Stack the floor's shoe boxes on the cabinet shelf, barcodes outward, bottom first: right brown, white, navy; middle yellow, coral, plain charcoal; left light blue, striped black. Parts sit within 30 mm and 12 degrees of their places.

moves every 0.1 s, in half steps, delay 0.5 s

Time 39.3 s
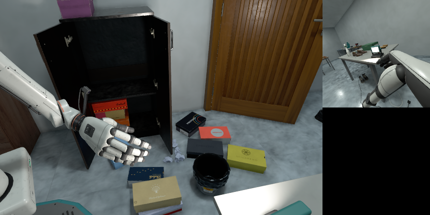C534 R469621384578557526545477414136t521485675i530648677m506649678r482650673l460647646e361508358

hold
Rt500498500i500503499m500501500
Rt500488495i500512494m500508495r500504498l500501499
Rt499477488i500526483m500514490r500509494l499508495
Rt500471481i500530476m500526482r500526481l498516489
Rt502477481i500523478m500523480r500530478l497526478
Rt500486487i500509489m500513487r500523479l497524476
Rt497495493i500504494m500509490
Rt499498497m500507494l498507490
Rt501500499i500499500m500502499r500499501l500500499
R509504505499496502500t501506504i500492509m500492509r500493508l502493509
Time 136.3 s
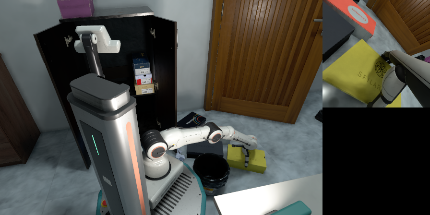C534 R654811524513599488532507594136t522462662i530670662m506671663r482671657l460667630e560689464

Rm500495504r500495504l500497503
Rt500501500i500496502m500499500l500495505
Rt500511504i500491505m500496500r500497501
Rt500523508i500486506m500493500r500495502
Rt500526508i499486505m500492501r500495502
Rt501526508i499486506m500490503l500499501
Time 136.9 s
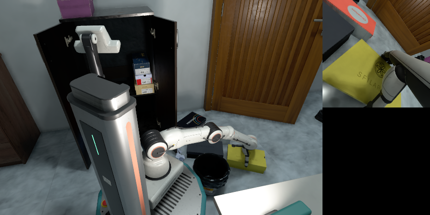C534 R654811524513598488532507594136t521467665i530670662m506666667r482666662l460664633e559690464

Rr500494502l500498501
Ri500487506
Ri500486506
hold
hold
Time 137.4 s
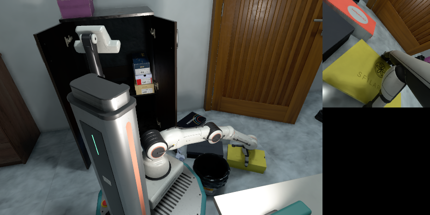C534 R654811524513599488532507594136t521472667i530665664m506664667r482664664l460659637e560689464

hold
R498498499
R498486499
R500472500
R502456501
R504446501t498525507i500488505m500490502
R502434501
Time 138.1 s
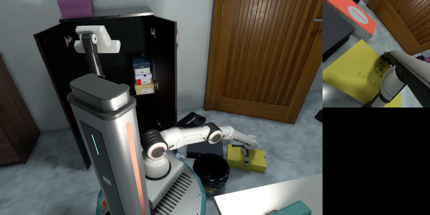C534 R654811524513599489532507595136t522472667i530666665m506664668r482664664l460657638e560690464

R499422502
R499408502
R496398501499502502500
R492390500499504504500
R485388500498506506500t497525507m501489502r501495502
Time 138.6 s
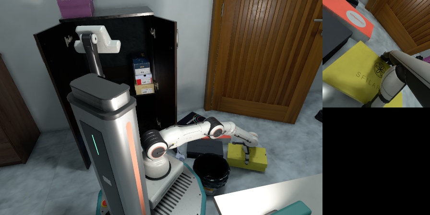C534 R654803524513598488532507594136t523472667i530665665m505664668r482664664l460657638e560681464

R480390496498510506500
R478390491496512505500
R472392488496514507500
R467394484496514507500
R464398481496514505500
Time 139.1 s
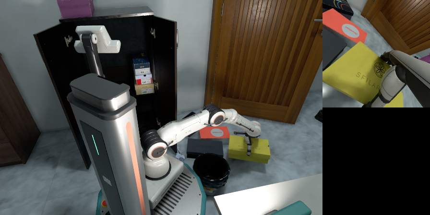C534 R653778524512599488534507594136t522472667i530665665m505664668r482664664l460657638e559658464

R462400480494516505500
R457402477494516505500
R453404476496516505500
R450406471497516503500
R447410468495516503500t500525507i498489504r501493502
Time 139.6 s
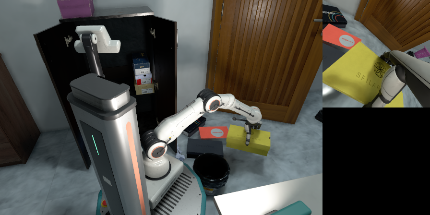C534 R645750520506599485545511589136t521472667i531664665m505665668r482664664l460657638e550633462

R443414466495518503500
R440416463498518501500
R439418461498518501500
R435422458496520501500
R432430455496520499500
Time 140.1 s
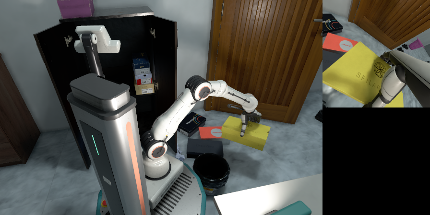C534 R632725513501598482558514580136t521472667i530665665m505665668r482664664l460657638e535611456

R429434452498520499500
R426438449499520498500
R426444449499520498500
R426452447499520498500
R430458448499522496500t498525507i499490504r501494502
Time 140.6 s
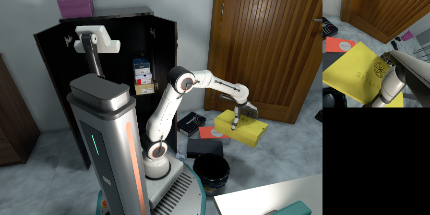C534 R615704502498598481572514568136t522472666i530665665m505665668r482664664l460657638e513595447

R439466453499518496500
R449474460499514498500
R461482470499512498500
R473488479500508500500
R486492490500504500500
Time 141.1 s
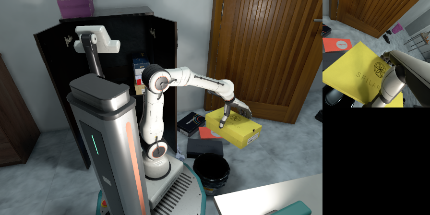C534 R595691488499598482584510553136t522472666i530665665m505665668r482664664l460657638e487587434

R495494494
hold
R500496500498500501500t497525508i499491504m502488503
hold
hold
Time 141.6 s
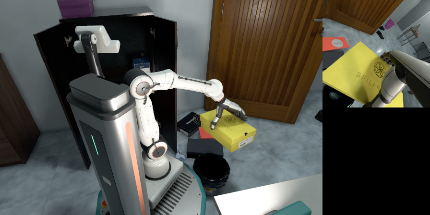C534 R584686479501599484590506543136t522472666i530665665m505665668r482664664l460657638e469587425

B499501500
Rt500526507 B495505504
B487513512
B477522521
B469529527
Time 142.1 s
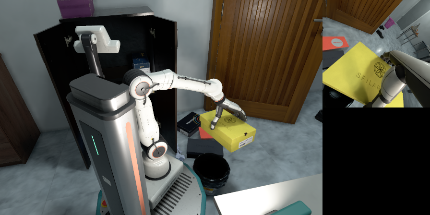C534 R584686479500598483590507542136t520472667i530665666m506665669r483664664l460657638e469587425

B463535533
B458540538
R498496499 B455542541
B454542541
B455541540
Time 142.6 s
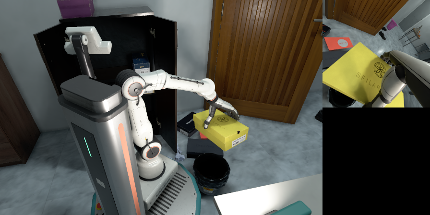C534 R571686482501598483588508546136t521473666i530665666m506665669r483664664l460657638e462587424

B459538537
Rt499525508i499492503m500487503 B466532531
B473526525
B482518518
B491509509
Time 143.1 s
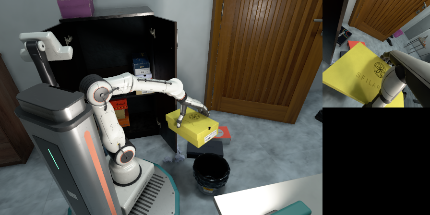C534 R529686490504598483581507559136t521473666i530665666m506665669r483664664l460657638e430587416

B499506504
B505514506
B510528511
B513541516
B516550520
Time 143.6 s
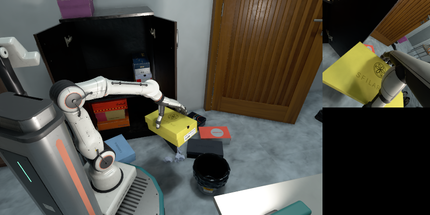C534 R500686491506598483574507566136t522472667i530665665m506665669r483664664l460657638e407587407

B517554522
B517555523
B516551521
Ri500493502r500493503 B515545518
B511534514
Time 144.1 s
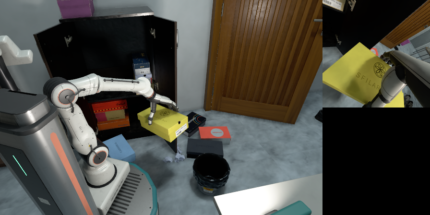C534 R485686504506599484572507569136t521472667i529665665m506665669r482664664l460657638e397587414

B507521509
Ri500493503r500492503
hold
hold
hold
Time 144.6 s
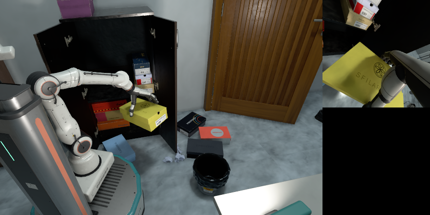C534 R454686527508598484566507575136t522472667i529665665m506665669r482664664l460657638e372587431

hold
R488490513501504502500
R477486529502510507500
R464480544502516509500
R455478551501520511500
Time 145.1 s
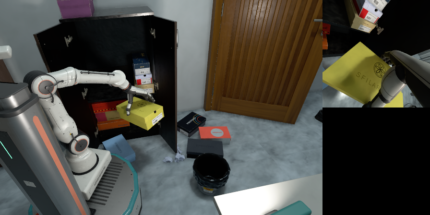C534 R450686529507598484565507575136t522473667i529665665m506665669r482664664l460657638e367587434

R445478559500524513500
R439482559498528512500
R435484556497530510500
R435488550496530507500
R437494542496530505500t497525507i501493503r501491503
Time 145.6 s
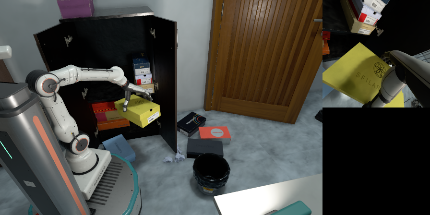C534 R443683537501599485572510569136t522473667i529665665m506665669r482664664l460657638e369587435

R441498537496532501500
R443502529497532497500
R445506523497530495500
R451508517496526493500
R459508513496524493500
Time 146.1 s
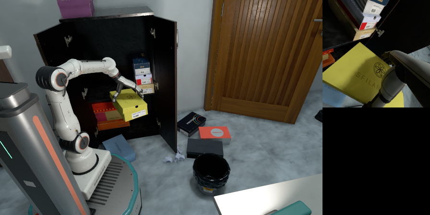C534 R425680551488598484587518546136t522473667i529665665m506665669r482664664l460657638e375586445

R467508507498520493500
R472508502498516493500
R477506499498510493500
R482502499499506496500
R489500497499504498500
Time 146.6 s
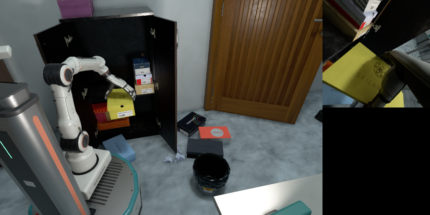C534 R411682558490598484598513518136t521473667i530665665m506665669r482664664l460657638e375587456

hold
hold
hold
hold
Rt499525507i500494502
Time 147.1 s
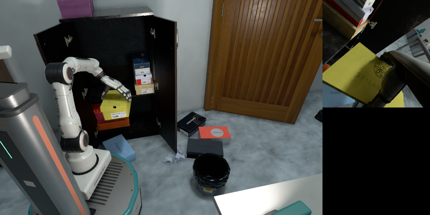C534 R404684559494599485600507505136t521473667i530665665m506665669r482664664l460657638e374588462

hold
R502496499
hold
hold
hold
R503490511507498498500
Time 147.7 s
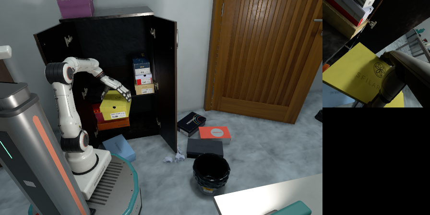C534 R404685559494599484600507505136t522473667i530665665m506665669r482664664l460657638e374589463

R507484527513494498500
R506484550513494498500
R502488570509496497500
R497494580t497525507
R496496584
R493498586502500501500
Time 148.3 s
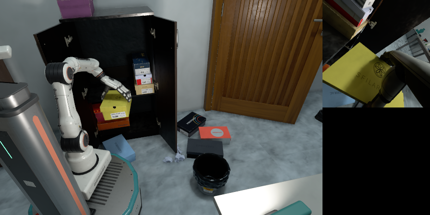C534 R404684560495599486600506506136t522473667i530665665m506665669r482664664l460657638e374588462

R493500586t503525507i500496502m501486503r501489504l500498502
R493506588t509523507i499489505m501488503r501492503
R493510586t505512503m500499501r500500501
R493504579t502506501i500491504m499500500r500501500l500498501
R496502570t500477496i501511498m499504502r500499502l500496503
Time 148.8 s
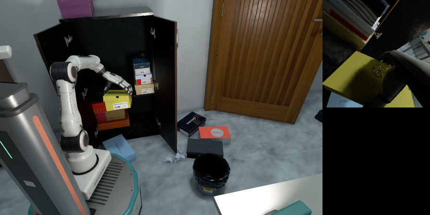C534 R405682579497600491599504509136t517474667i530662666m506664669r482665664l460658638e374592475

R496502555t499478498i501511498m500503502l500495504
R500502529t499485499i500506500m500501503r500497502l500495504
R500500506t500500502i500497503m500496503r500496503l500494504
Rt500506503i500495503m500495503r500496503l500494504
R501498498500500500500t500507503i500493504m500494503r500496502
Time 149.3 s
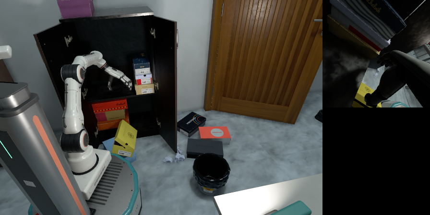C534 R402683602497600492599504509128t522501675i529649672m506653672r482658667l460655640e373605497

Rt500506502i500494503m500494501r500494501l500496502
Rt500504501i500494503m500494500r500494501l500495502
Rt500505501i500495503m500495500r500495500l500495502
Rt500505500i500496502m500494500r500495500l500494503
Rt500505500i500496501m500494500r500495500l499494503
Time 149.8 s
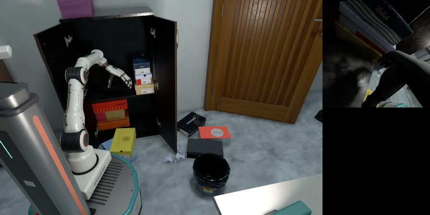C534 R402684610496600492599504509136t521482674i530656673m506652677r483653672l460646646e373610503

Rt500504500i500495501m500495500r500495500l499495502
Rt500505500i500494500m500494500r500495500
Rt500505500i500495500m500495500r500495500l500496500
Rt500504500i500496500m500495500r499495500
Rt500504500i500495500m500495500r499495500l500496500
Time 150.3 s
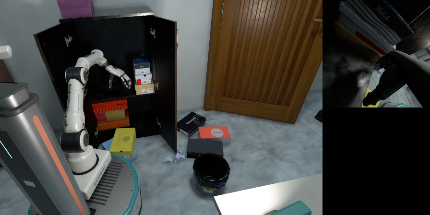C534 R402684610497600492599504509132t522492677i530647677m506643678r483644673l462632653e373611504

Rt500504500m500495500r500495500l500495500
Rt500504500i500496500m500495500r500495500l500495500
Rt499504500i500496500m500495500r500495500l500496500
Rt499504500i500496500m500495500r500495500l500495500
Rt500504500i500496500m500495500r500495500l500495500
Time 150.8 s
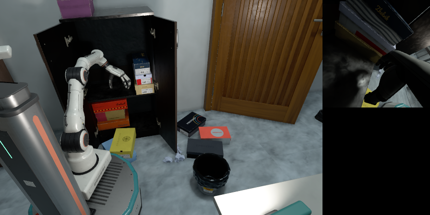C534 R402684610497600492599504509116t522499677i530639678m506634678r482635673l461624655e373611504

Rt500504500i500496500m500495500r500495500l500495500
Rt500504500i500496500m500495500r500495500l500495500
Rt500504500i500496500m500495500r500495500l500495500
Rt500504500i500496500m500495500r500495500l500495500
Rt500504500i500495500m500495500r500495500l499495500
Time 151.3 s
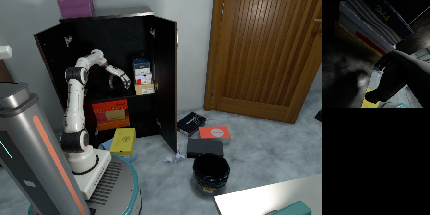C534 R402684610497600492599504509101t521506677i530631678m506626678r482627672l461616655e373611504

Rt500504500i500495500m500495500r500495500l499495500
Rt500504500i500495500m500495500r500495500l500495500
Rt500505500i500495500m500495500r500495500l500495500
Rt500505500i500495500m500495500r500495500l500495500 B494500500
Rt500505500i500495500m500495500r500495500l500495500 B480499499
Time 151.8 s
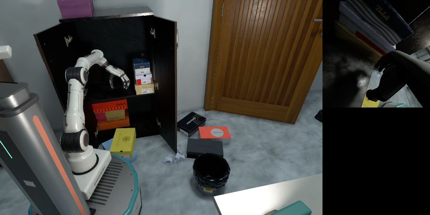C534 R402684610497600492599504509088t521512677i529625678m506617678r482619672l461608655e373611504

Rt500505500i500495500m500495500r500495500l500495500 B464499499
Rt500505500i500495500m500495500r500495500l500495500 B453499498
Rt500505500i501495500m500495500r500495500l500495500 B450499498
Rt500505500i501495500m500495500r500495500l500495500 B455498498
Rt500505500i500495500m500495500r500495500l500495500 B467499499
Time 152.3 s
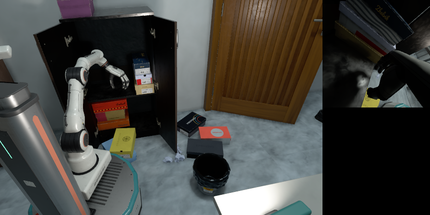C534 R402684609497600492599504509073t521519677i529616678m506609678r482611672l461599655e373611503

Rt500505500i500495500m500495500r500495500l500495500 B484499500
Rt500506500i500495500m500495500r500495500l500495500
Rt500506500i500495500m500495500r500495500l500495500
Rt500506500i500495500m500495500r500495500l500495500
Rt500506500i500495500m500495500r500495500l500495500
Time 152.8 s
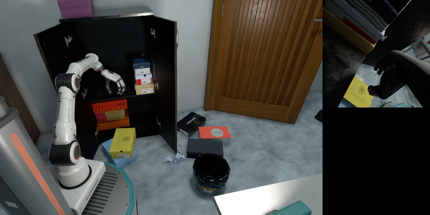C534 R398684586497600492600504509057t521527677i530608678m506601678r482603672l461591655e369611480

Rt500506500i500495500m500495500r500495500l500495500
Rt500506500i500495500m499495500r500495500l500496500
Rt500506500i500495500m499495500r500495500l500497500
Rt500506500i500495500m500495500r500495500
Rt500506500i500494500m500495500r500495500
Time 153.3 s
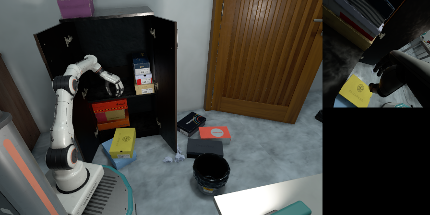C534 R398684582496600492600504509040t522535677i530600678m506593678r482594672l461583655e368611476

Rt500506500i500494500m500495500r500495500
R501502496t499496500i500501500m500507500r500506500l500516500
R502518488504502501500t499489500i500508500m500515500r500511500l500521500
R501536477506504502500t500484500i500514500m500514500r500515500l498521500
R501552469508506500500t500483500i500516500m500516500r500517500l500515500
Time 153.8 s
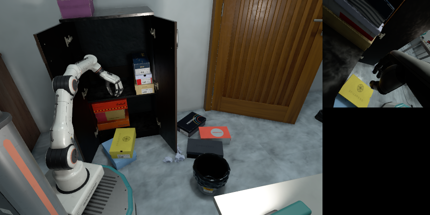C534 R398684582496600492600504509022t522545677i530592678m505584678r482586673l461577655e368611476

R503566463508506500500t500483500i500516500m500517500r500518500l501519500
R501578461510506501500t500482500i500516500m500518500r500519500l501520500
R502586459510508501500t500482500i500517500m500518500r500517500l501515500
R501590461510506501500t500483500i500517500m500518500r500517500l500515498
R505590464510504501500t500483500i500517500m500518500r500517500l500514496
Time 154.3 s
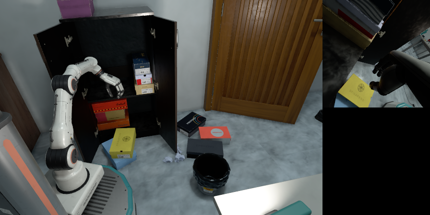C534 R398688580496600494600505507036t521538677i530596678m505595678r482594673l460597655e368608473

R506590464510504501500t500483500i500516500m500517500r500516500l499515494
R506592466508504500500t501486500i500514500m500516500r500514500l499513494
R505592470508502500500t500484497i500515497m500516499r500514498l500512493
R505594470508502500500t500483493i500515493m500516495r500518495l500513492
R506594473508502500500t500483491i500516491m500514492r500514494l500514490
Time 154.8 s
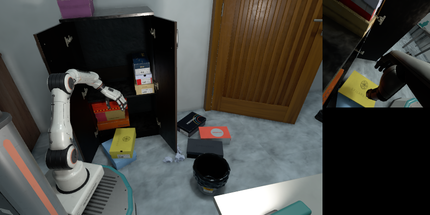C534 R398711571495600504600505502093t521509677i530624678m505623678r482624673l461626655e368604468

R506592475508500500500t505482489i500520488m500511492r500515491l499517488
R506588475508500500500t502485492i500514490m500515490r501508494l499513489
R506578479508500500500t497491495r500510493
R506566485506500502500t496497498i500503497r500508495l500503497
R505554489504500501500
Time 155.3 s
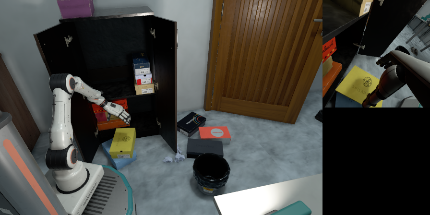C534 R400737563495599512600505500136t521482674i530650676m505652676r482651671l461649644e369606470

R505542491504500499500t500500499
R502528494
R501512498
R500504500
hold
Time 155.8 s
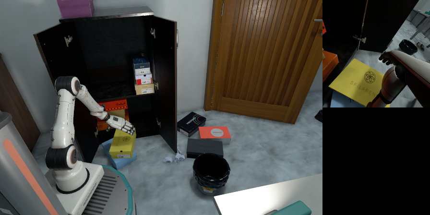C534 R402760557494598519600506501136t521462663i530670663m505671663r482669659l459667630e371613478

hold
hold
R502498501
hold
R501498502
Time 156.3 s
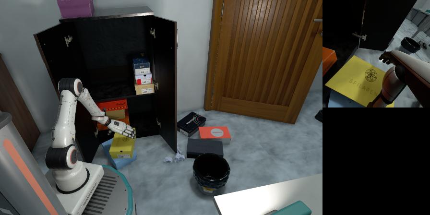C534 R402768556494598521600506501136t521465663i530670662m505671663r482672658l460667630e371617482

hold
hold
R500502500
R499516502
R497532503
R497546503
